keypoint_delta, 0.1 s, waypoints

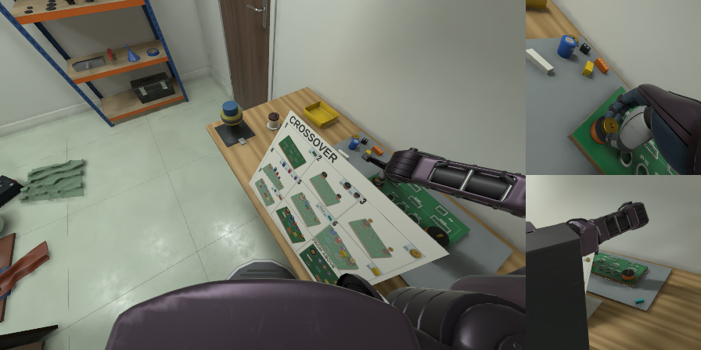R 389 505 305, -1 100 1, 76 0 65, 16, tips 4 26 103, 20 53 104, 6 57 105, -8 33 51, -17 33 46. Base. Camera 570, 0 84 54, 100 0 0

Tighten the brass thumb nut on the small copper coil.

R498502500508499515493499481t516529488i497487495m499481491r499500497l500500497 B500500500
